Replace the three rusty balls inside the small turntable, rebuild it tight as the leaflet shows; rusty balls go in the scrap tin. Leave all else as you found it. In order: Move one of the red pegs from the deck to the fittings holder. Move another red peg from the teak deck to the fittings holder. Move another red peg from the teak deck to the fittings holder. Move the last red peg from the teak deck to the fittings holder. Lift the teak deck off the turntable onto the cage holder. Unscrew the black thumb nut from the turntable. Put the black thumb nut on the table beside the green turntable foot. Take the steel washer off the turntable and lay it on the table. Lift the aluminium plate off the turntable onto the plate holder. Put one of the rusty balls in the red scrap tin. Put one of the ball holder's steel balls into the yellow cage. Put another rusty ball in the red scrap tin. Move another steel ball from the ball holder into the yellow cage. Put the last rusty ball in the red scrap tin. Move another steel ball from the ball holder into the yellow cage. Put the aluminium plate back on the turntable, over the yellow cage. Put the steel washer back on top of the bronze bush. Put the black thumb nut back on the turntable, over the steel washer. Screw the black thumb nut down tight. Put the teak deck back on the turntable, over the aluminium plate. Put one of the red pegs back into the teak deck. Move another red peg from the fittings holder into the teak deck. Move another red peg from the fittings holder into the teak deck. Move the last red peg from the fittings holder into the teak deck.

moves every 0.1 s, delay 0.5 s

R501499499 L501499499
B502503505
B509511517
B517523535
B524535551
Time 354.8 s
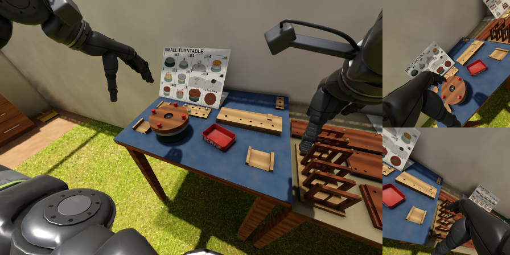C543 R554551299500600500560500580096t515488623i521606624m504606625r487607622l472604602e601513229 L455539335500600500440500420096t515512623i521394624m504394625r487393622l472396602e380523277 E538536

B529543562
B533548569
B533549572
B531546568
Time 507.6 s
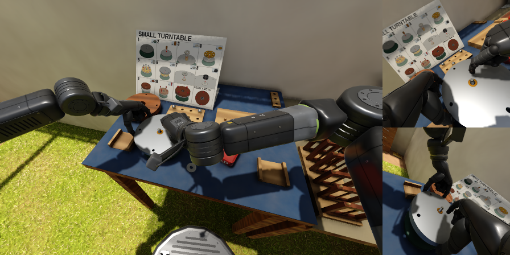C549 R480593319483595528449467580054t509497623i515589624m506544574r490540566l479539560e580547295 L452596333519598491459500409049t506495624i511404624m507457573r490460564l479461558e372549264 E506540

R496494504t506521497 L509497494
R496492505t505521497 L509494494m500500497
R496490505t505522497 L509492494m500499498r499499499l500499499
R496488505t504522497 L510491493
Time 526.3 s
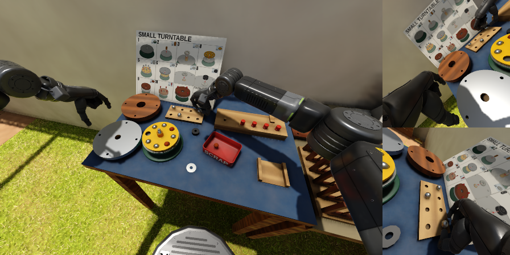C549 R507609367498600502432497573017t517524607i517569607m506543574r491540566l479539560e581560294 L411588341500600500462500407056t515502625i515405625m507457575r490459566l479461560e366548250 E506540

Rt501505500i501495500
hold
Ri501495500
Rt500502500i500495500
Rt500502500i500495500
Rt500502500i500495500
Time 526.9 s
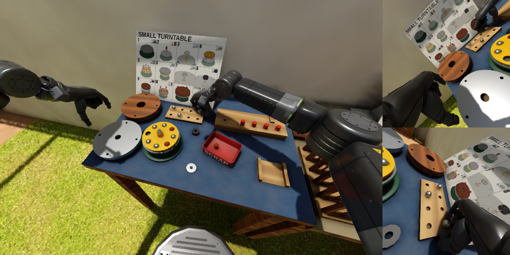C549 R507610367498600502432497573017t517524607i517569608m506543574r491540566l479539560e581561294 L411588341500600500462500407056t515502625i515405625m507457575r490459566l479461560e366548250 E506540

Rt500503500i500501500
hold
Rt500501499i500497499
Rt501503498i501494498m500500497r500500497l500500498
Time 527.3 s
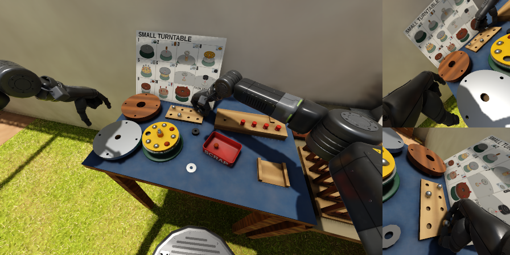C549 R507610367498600502432497573009t517529607i518563608m506543574r491540566l479539560e581561294 L411588341500600500462500407056t515502625i515405625m507457575r490459566l479461560e366548250 E506540

R501499499i501493497
Rt500505498m500500497l501500497
R501497499i501494498m500500497r500500497
R501493499m500500497l501501497
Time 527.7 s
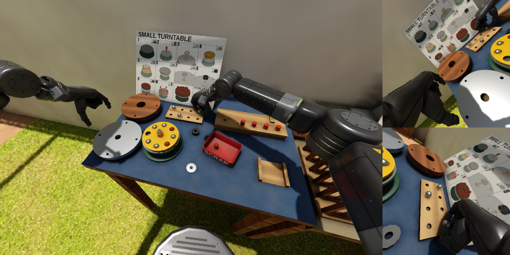C549 R507610367498600502432497573006t517532607i518562608m506543574r491540566l479539560e581561294 L411588341500600500462500407056t515502625i515405625m507457575r490459566l479461560e366548250 E506540

R501488499m500500497r499500497
R501483499e500489501
R496482495m500500497r500500497l500500498
R487482488500499500500
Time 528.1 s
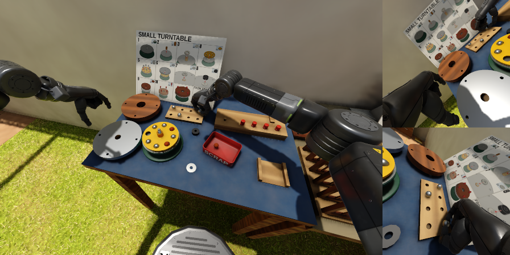C549 R507610367498600502432497573005t518531607i518561608m506543571r491540563l479539557e581561294 L411588341500600500462500407056t515502625i515405625m507457575r490459566l479461560e366548250 E506540

R474483478i501493497m500500497r500501497l500500498
R462482469501498500500
R453481462501498500500
R450480459500498501500m500501499r500501499l500501499e480486506
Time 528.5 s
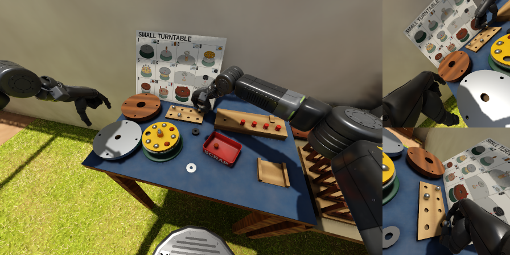C549 R507606367498600502432497573005t518531607i518560609m507543567r490540560l479540554e581559294 L411588341500600500462500407056t515502625i515405625m507457575r490459566l479461560e366548250 E506540

R450479458500498501500
R449479458500497500500
R449480458500497500500m500501499r499502499l500501499
R450480459
